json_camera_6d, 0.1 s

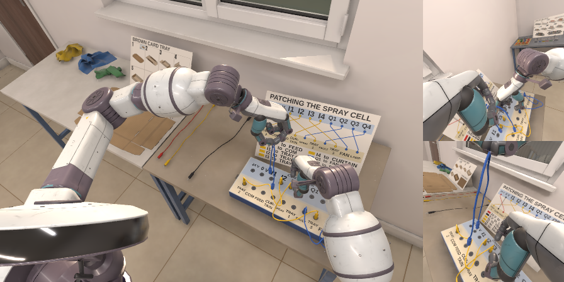R 285 145 989, -11 61 79, 5 -79 61, 19, tips 24 31 133, 25 86 135, 9 54 93. L 187 6 873, 20 77 61, -96 29 -6, 0, tips 24 -50 134, 28 -65 136, 9 -54 85. Base. Camera 1084, -14 -61 -78
{"right": {"position": [0.285, 0.145, 0.989], "rotation": [-0.993, -0.107, -0.054, 0.052, -0.787, 0.615], "gripper": 0.019, "thumb": [0.024, 0.031, 0.133], "index": [0.025, 0.086, 0.135], "middle": [0.009, 0.054, 0.093]}, "left": {"position": [0.187, 0.006, 0.873], "rotation": [0.219, 0.568, -0.793, -0.955, 0.290, -0.057], "gripper": 0.000, "thumb": [0.024, -0.050, 0.134], "index": [0.028, -0.065, 0.136], "middle": [0.009, -0.054, 0.085]}, "base": [0.000, 0.000, 0.000]}

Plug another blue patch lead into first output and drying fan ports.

{"right": {"position": [0.279, 0.134, 0.996], "rotation": [-0.993, -0.107, -0.054, 0.052, -0.787, 0.615], "gripper": 0.019, "thumb": [0.024, 0.031, 0.133], "index": [0.025, 0.086, 0.135], "middle": [0.009, 0.054, 0.093]}, "left": {"position": [0.187, 0.006, 0.873], "rotation": [0.219, 0.569, -0.793, -0.956, 0.289, -0.057], "gripper": 0.000, "thumb": [0.024, -0.054, 0.132], "index": [0.029, -0.061, 0.134], "middle": [0.009, -0.054, 0.085]}, "base": [0.000, 0.000, 0.000]}
